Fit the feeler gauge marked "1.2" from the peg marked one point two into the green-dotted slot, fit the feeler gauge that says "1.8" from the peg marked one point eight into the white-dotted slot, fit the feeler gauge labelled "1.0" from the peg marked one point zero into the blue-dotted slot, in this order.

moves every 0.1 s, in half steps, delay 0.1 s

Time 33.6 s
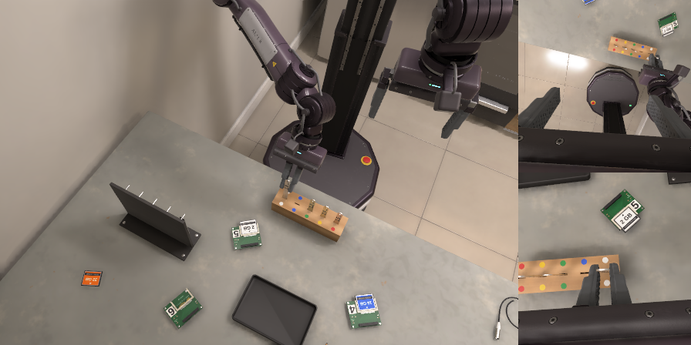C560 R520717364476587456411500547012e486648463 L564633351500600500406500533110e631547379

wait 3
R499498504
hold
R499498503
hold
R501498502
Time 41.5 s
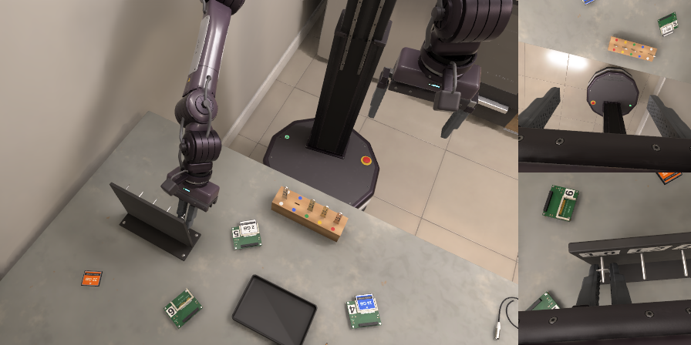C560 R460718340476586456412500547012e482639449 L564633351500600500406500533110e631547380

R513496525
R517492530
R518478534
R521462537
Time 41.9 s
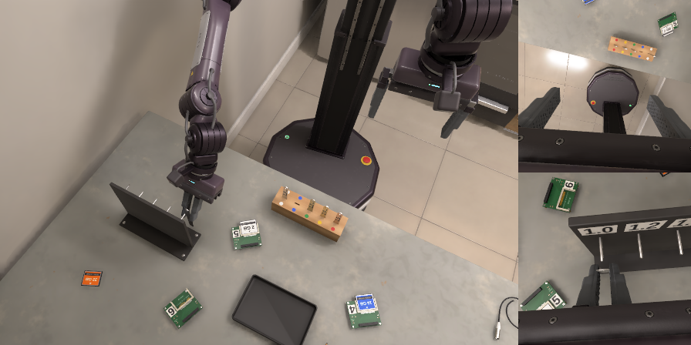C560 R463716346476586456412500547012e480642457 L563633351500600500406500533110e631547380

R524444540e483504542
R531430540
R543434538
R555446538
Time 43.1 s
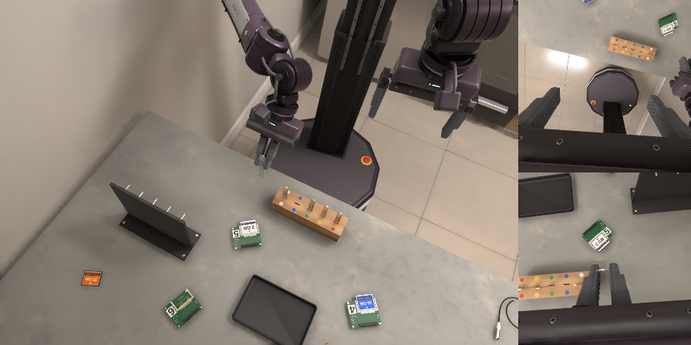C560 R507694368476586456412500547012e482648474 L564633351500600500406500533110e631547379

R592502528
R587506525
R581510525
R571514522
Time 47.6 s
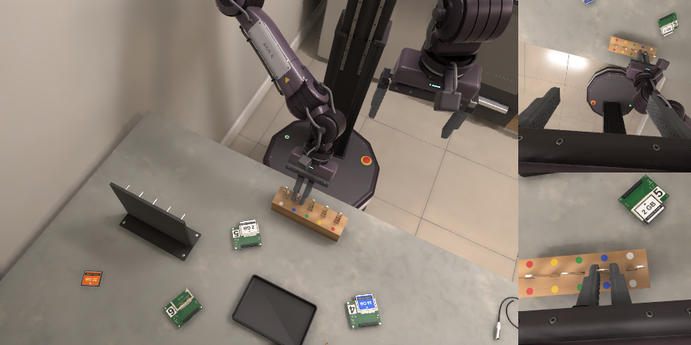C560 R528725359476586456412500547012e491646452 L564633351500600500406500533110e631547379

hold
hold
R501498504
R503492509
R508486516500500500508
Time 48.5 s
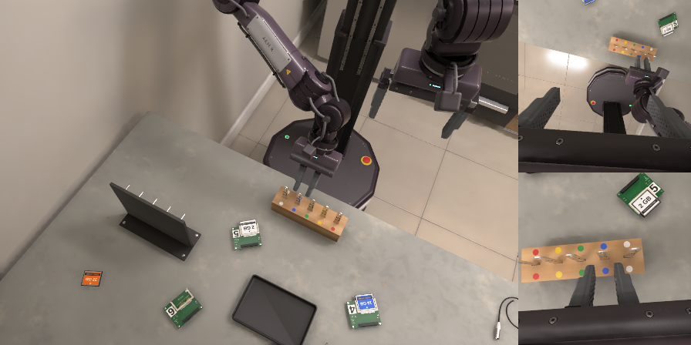C560 R532718366477587456412500547030e486646458 L564633351500600500406500533110e631547380

R530434555
R525440547
R518458534
R512476521
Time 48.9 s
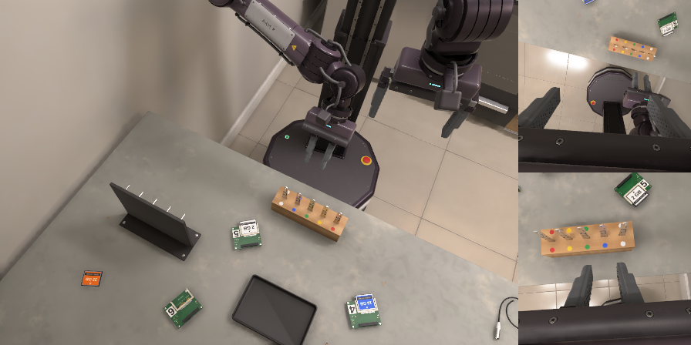C560 R538704377477586455412501547030e483646462 L564633352500600500406500533110e631547379

R505488509
hold
hold
R499500504
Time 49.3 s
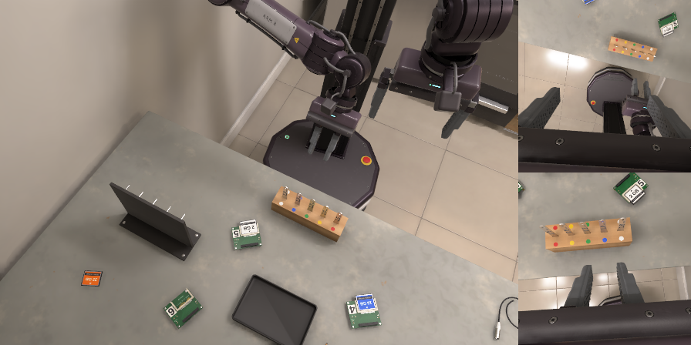C560 R539702379476587456412500547030e483646462 L564633351500600500406500533110e631547379

hold
hold
hold
R500498500
hold
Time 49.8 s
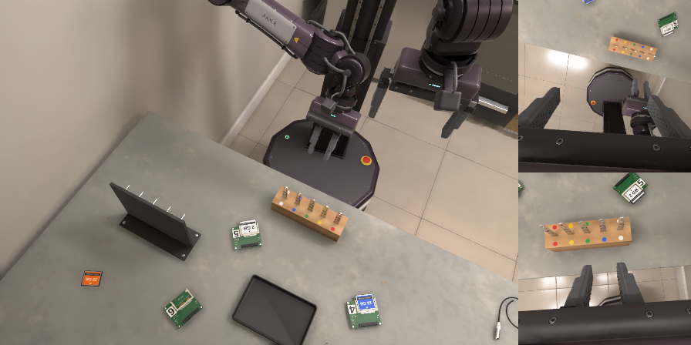C560 R539702379476586456412500547030e483646462 L564633351500600500406500533110e631547379

hold
hold
hold
hold
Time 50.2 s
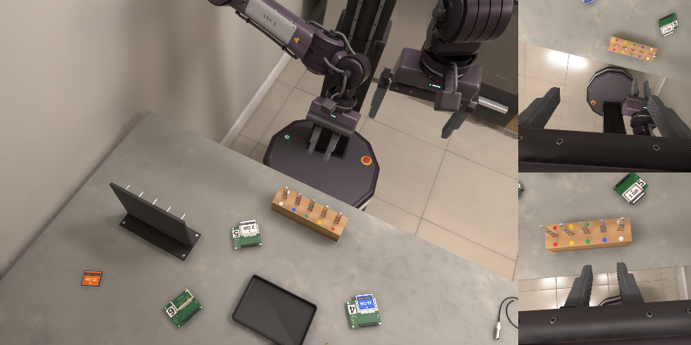C560 R539702379476587456412500547030e483646462 L564633351500600500406500533110e631547379

hold
hold
hold
hold
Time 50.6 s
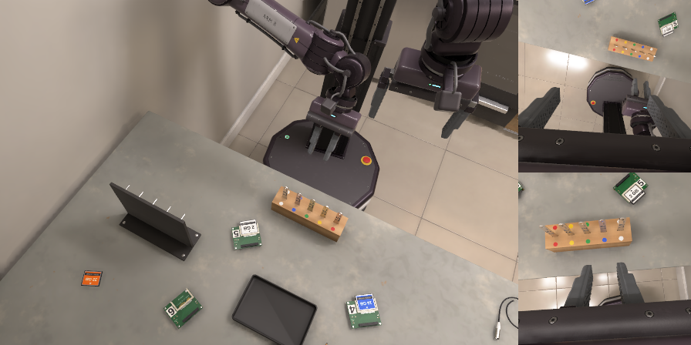C560 R539702379476587456412500547030e483646462 L564633351500600500406500533110e631547379

done
